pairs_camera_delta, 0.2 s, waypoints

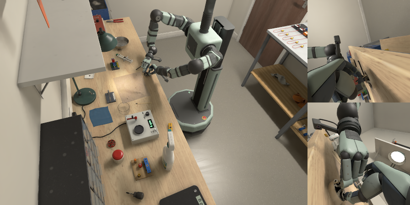R -72 -239 1545, -35 92 16, -15 11 -98, 40, tips 13 4 104, 13 76 106, 5 37 63, -8 34 56. L -43 -234 1568, -82 32 48, -2 82 -58, 0, tips 14 -32 90, 16 -44 92, 5 -37 55, -9 -35 48. Base. Camera 1115, 2 -62 -79

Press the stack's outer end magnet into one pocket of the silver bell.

R: position x=+0 y=+0 z=+1 grip=+1 thumb thumb_x=+0 thumb_y=+0 thumb_z=+1 index index_x=-1 index_y=+0 index_z=-1 middle middle_x=+0 middle_y=+0 middle_z=+1 ring ring_x=+0 ring_y=+0 ring_z=+0 | L: position x=+2 y=+1 z=-1 rotation rx=+0.6 ry=-2.3 rz=+1.9 grip=+1 thumb thumb_x=+1 thumb_y=-4 thumb_z=-2 index index_x=+1 index_y=+4 index_z=-2 middle middle_x=+0 middle_y=+0 middle_z=+0 ring ring_x=+0 ring_y=+0 ring_z=+0 | base forward=+0 left=+0 turn_left=+0.0
